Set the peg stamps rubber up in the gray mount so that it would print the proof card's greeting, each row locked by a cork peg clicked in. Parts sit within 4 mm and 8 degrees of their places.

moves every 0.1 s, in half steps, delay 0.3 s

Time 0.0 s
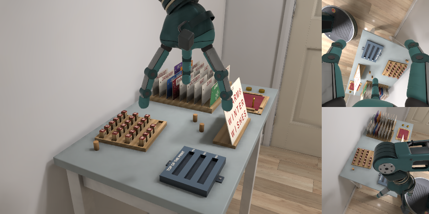C525 R511550377500600500419500559148t500416653i573542653m427542653e559471377

hold
R500494500
R500480500e500480500
R500466500e500466500
R502460499e500460500
R502468499e500468500
R500482500e503484501
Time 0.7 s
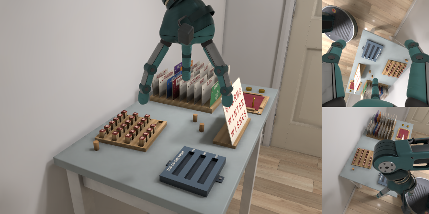C525 R511546377500600500419500559148t500416653i573542653m427542653e559469377

hold
hold
hold
hold
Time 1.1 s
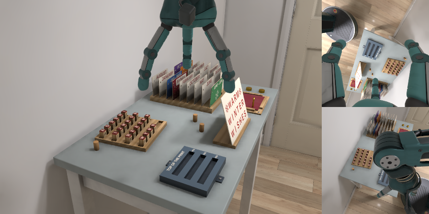C525 R511541377500600500419500559148t500416653i573542653m427542653e559463377

hold
hold
hold
hold
hold
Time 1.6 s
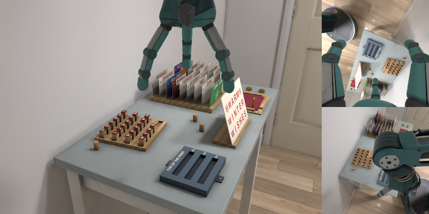C525 R511541377500600500419500559148t500416653i573542653m427542653e559463377

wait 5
R499502498498498501500
R491508489497490507500
R478518476495480515500
R468528461492468521500
R461534446489456528500e503554472
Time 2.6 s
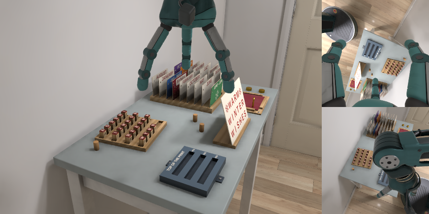C525 R511541377500600500419500559148t500416653i573542653m427542653e559463377

R459538431487446532500e512566466
R462540422486438535500e514566463
R471538417488434536500e514566463
R481532415488432534500e521562463
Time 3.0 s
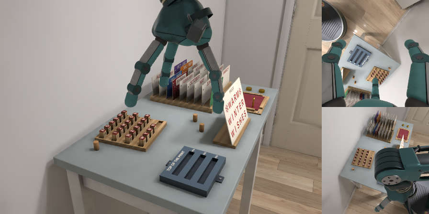C525 R503547366483598490407487534148t500416653i573542653m427542653e560469372

R492530417489434531500e525558465
R502526425491438527500e526552470
R509520440493448523500
R510514456496460517500
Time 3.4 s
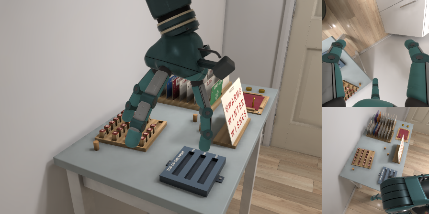C525 R498554350470591471406467494148t500416653i573542653m427542653e563483364

R509508473498474511500
R504504488
hold
R500500500500500500500
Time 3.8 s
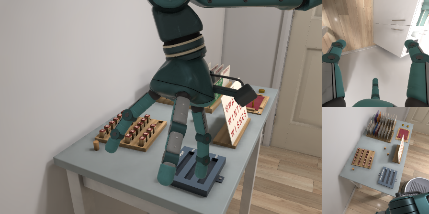C525 R499559335470583453424450459148t500416653i573542653m427542653e568493358

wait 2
R506500501500492500500t500506500i495497500m505497500
R514498500501482502500t500512500i490494500m510494500
R528500499505462504500i490494500m510494500
R544504495507436507500t500509500i491495500m509495500
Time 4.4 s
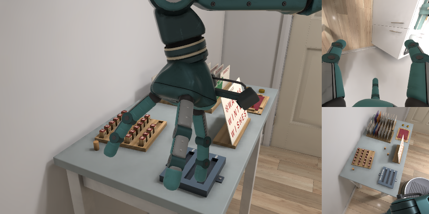C525 R499559334470583452426449457148t500416653i573542653m427542653e569495358

R555510493513422509500t500506500i491495500m509495500
R560512493516418511500t500505500i491495500m509495500
R560512490519414512500t500505500i491495500m509495500
R563514491524414511500t500507500i491495500m509495500
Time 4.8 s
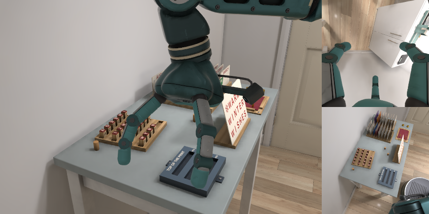C525 R504559334479583449438448441129t500427653i563536653m437536653e572499357

R563514491526416512500t500508500i490494500m510494500
R562516489526416512500t500508500i490494500m510494500
R562516489525416510500t500508500i490494500m510494500
R565516490525416510500t500508500i490494500m510494500
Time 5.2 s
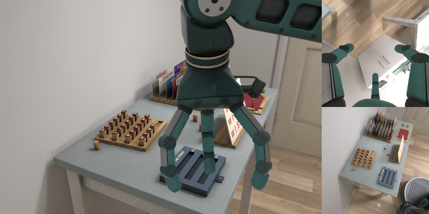C525 R520563332507590458499458409106t500435653i551530653m449530653e580509352

R566518492523416509500t500508500i490494500m510494500
R566520492521416508500t500508500i489494500m511494500
R566520492520416506500t500511500i489494500m511494500
R565520490517416504500t500512500i489493500m511493500
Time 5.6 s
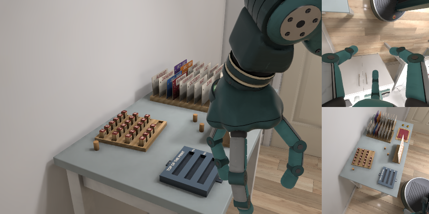C525 R534566331517597485558477422081t500445653i540523653m460523653e595521346

R561520492511418502500t500512500i489493500m511493500
R556522495507424500500t500513500i490494500m510494500
R544520495505440497500t500513499i494497499m506497499
R529514498502460496500t500513499i496498499m504498499
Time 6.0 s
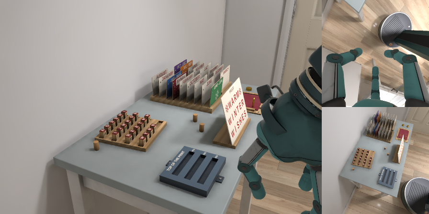C525 R548571329513599510595490470054t500457653i528516653m472516653e613530347

R513508499501480497500t500502499i496498498m504498498
R504504500t500501499i495497498m505497498
Rt500503500i500500501m500500501
Rt500503501i502501501m498501501
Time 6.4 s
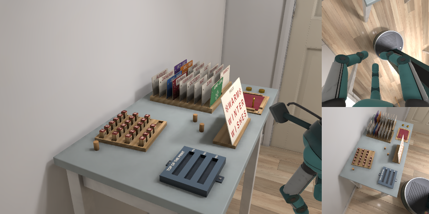C525 R557574328507598520598490515030t500473652i519511652m481511652e625535352

Rt500503501
Rt500499500i500500499m500500499
Rt500502499i496498498m504498498 B503500496
Ri499499500m501499500 B510500487
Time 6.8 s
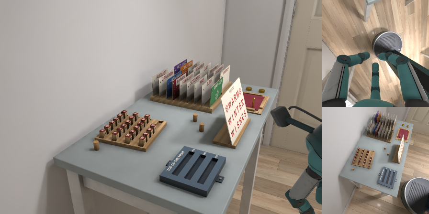C525 R558575328507598520598489518025t500476652i517510652m483510652e626535352

Rt500504499i497498499m503498499 B520500473
B530499459
R493502507 B538498448
Rt500501500 B545498440
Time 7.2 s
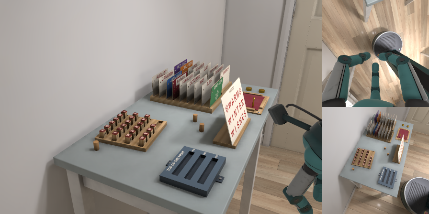C525 R557575331507598520598489516022t500478652i515509651m485509651e624535354

Rt500499501i504502502m496502502 B550497434
R501500504t500499501 B554496427
B556496425
B555496428
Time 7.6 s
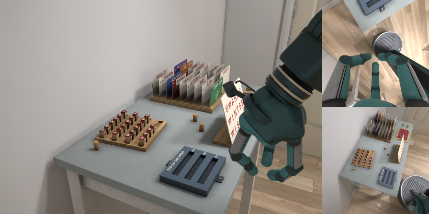C525 R542575357510598519599489501018t500480651i514508651m486508651e613535369

B553496430
B549497435
B544497443
R503498495 B537498452
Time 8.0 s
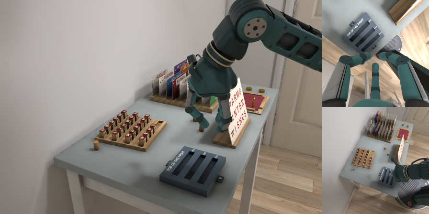C525 R530575394514598516598489481024t500479652i517510653m483510653e601535395

B528498463
B519499476
B509499489
R501498492 B505499502
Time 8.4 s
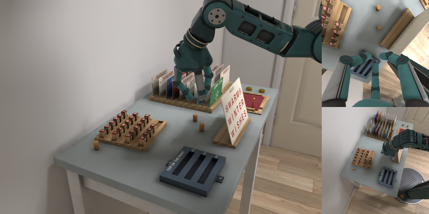C525 R525575436517598512592489461025t500479652i518510653m482510653e595535418

B511499514
B522500529
R497502507 B533501544
R495504511498498499500 B542501556
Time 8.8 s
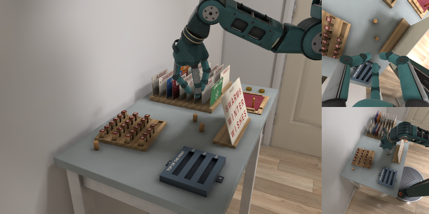C525 R525575445517598512590489458025t500479652i518510653m482510653e594535424

B549502565
B554503574
R498500496 B557504578
B558504579
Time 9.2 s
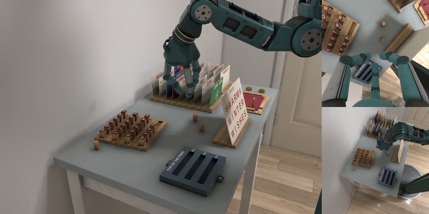C525 R517575445516598514594489468025t500479652i518510653m482510653e587535434

B558505577
B555504573
B550504565
B543503556
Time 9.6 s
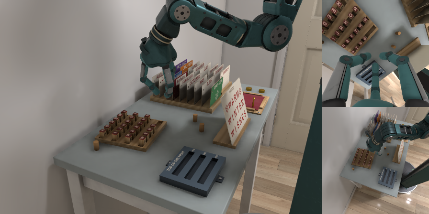C525 R500575444512598517599489490025t500479652i518510653m482510653e572535448

B534503545
B524502531
R503498498 B514502516
hold
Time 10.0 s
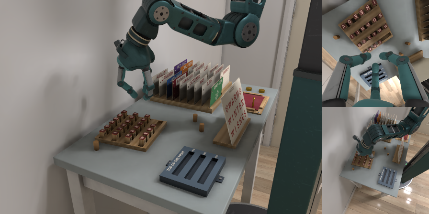C525 R485575440509598519599489510025t500479652i518510653m482510653e555535458

R504498502
hold
hold
hold
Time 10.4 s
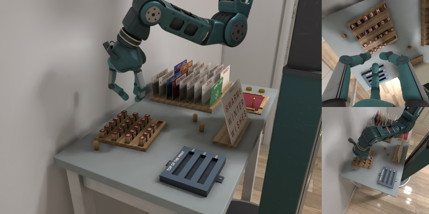C525 R480575438508598520598489516025t500479652i518510653m482510653e549535460

hold
R500500500
hold
hold
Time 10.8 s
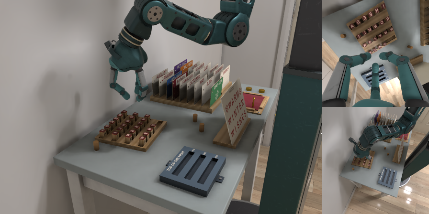C525 R481575438508598520598489516025t500479652i518510653m482510653e549535460

hold
R505508504502500499500 B500500500
R510522508506502498500
R522550514514502496500
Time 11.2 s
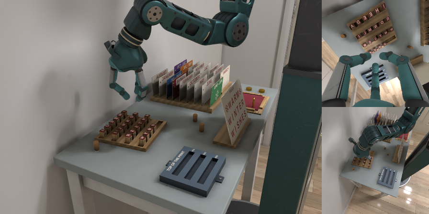C525 R481575438508598520598489516025t500479652i518510653m482510653e549535460

R530576521517502493500
R534590523519502492500
R532590522517502493500
R523570516512502497500
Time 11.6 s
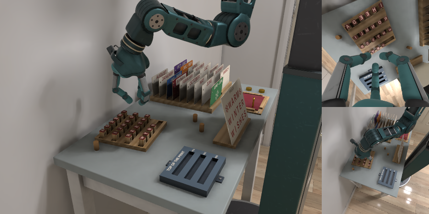C525 R483578439509597523598488515025t500479652i518510653m482510653e551535461

R513546508509502499500
R505522504
R501506502500500500500
hold
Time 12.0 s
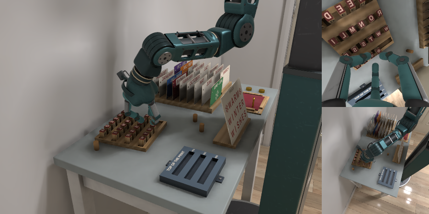C525 R490599445515592536597480511025t500479652i518510653m482510653e554536462

R500498500
hold
hold
R500512500
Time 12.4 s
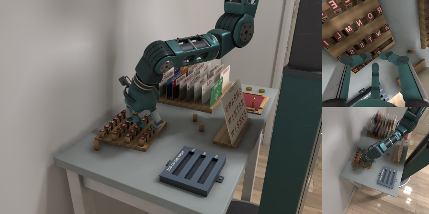C525 R491601445515591538597480510025t500479652i518510653m482510653e554536461

R500522500
R500520500
R499516498
R500510500
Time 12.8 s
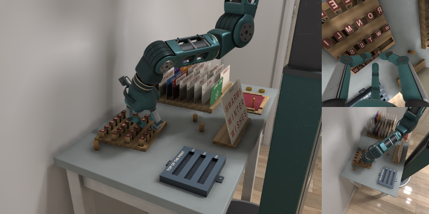C525 R491602445515591538597480510025t500479652i518510653m482510653e554536461

R500504500t500502500i497498500m503498500
Ri497498499m503498499
Rt500503499i495497498m505497498
Rt500503499i495497498m505497498
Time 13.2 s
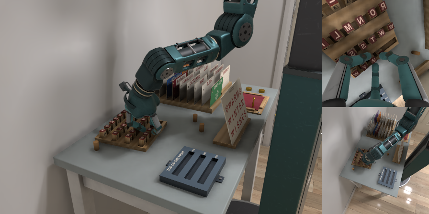C525 R491606445515591538597480510025t500479652i518510653m482510653e553536461

R500502500
hold
Rt500503499i499500500
Ri501500501
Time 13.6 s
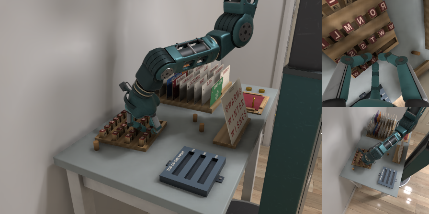C525 R491606445515591538597480510018t500481652i514508651m486508652e553536461

hold
R501500502m503498498
R501492502
R501480502
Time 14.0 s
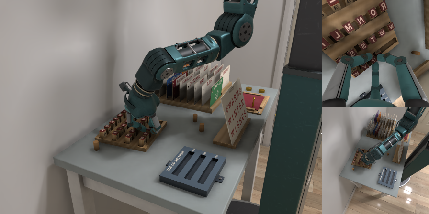C525 R491606445515591538597480510015t500482652i512507651m486508652e553536461

R500466500i498499499m502498499
R502458496
R509464477500502500500
R517478453
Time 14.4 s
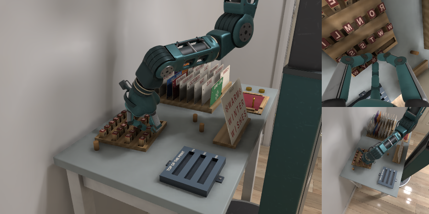C525 R491604445515591538597480510016t500482652i513507652m486508651e553536461

R528486416502506499500
R541490384502508499500
R546494374502510499500
R547498375502510499500
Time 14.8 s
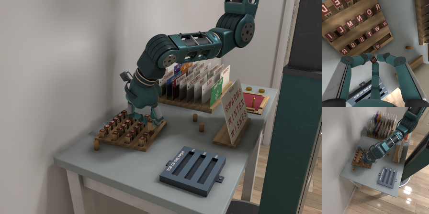C525 R492597442515591537598480509015t500482652i511506651m486508652e554536460

R544502382502508499500
R538504395502508499500
R528506423
R518508455499504498500
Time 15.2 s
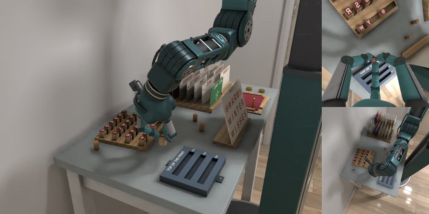C525 R502595414518591538598480502015t500482652i511506651m486508652e548531445

R507506481
R501502494
hold
hold
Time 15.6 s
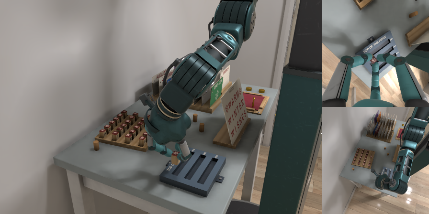C525 R509597397520590539598479498015t500482652i511506651m486508652e545524430

R498514501
R497526502500502500500
R497524502
R498516501
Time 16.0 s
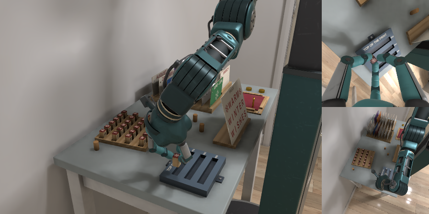C525 R509597396520590538598479498015t500482652i511506651m486508652e545524430

R500514500m502497499
R502512499
R502512499m502497499
R500512500m503497499
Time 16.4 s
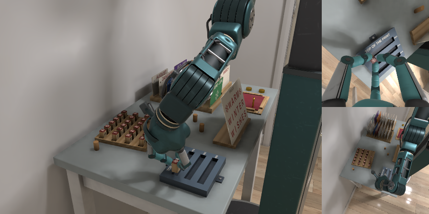C525 R509602396521590538598479497015t500482652i511506651m486508652e544523428

R499508498m503497499
R498504497m503497498
Rm503497498
Rm502497498
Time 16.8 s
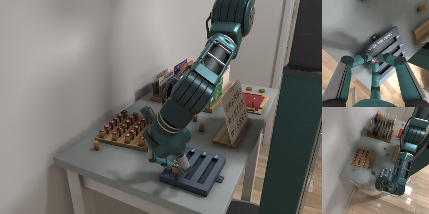C525 R509605396521590538598479497015t500482652i511506651m486508652e543521426

R500500500t500503499m502497499
Rm502497499
Rt500502499m502498499
Rt500501500m501499500
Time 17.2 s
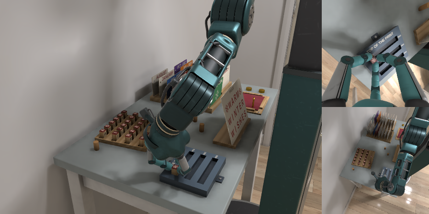C525 R509605396521590538598479497014t500482652i511506651m486508652e542521425

Rt500499500i501500500m500500499
Rt500498500i501501500m499501500
Rt500498500i502501500
Rm499501500
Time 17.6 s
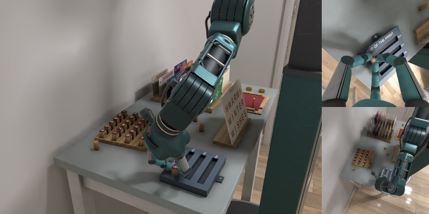C525 R509605396521590538598479497015t500482652i511506651m486508652e542521425

Rt500498500i502501500m498501500
Ri505503501m497502500
R502498499i505503501m497502500
R502492499i505503501
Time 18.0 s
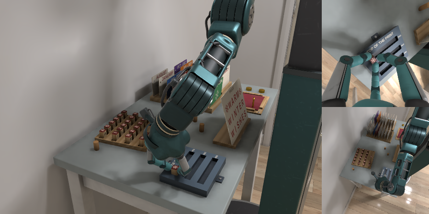C525 R509605396521590538598479497018t500480652i512507651m485509652e542521425

R502486499i503502501
R503480501
R499476503t500501501i500500501m501500501
R489480517t500503499i497498499m503498499
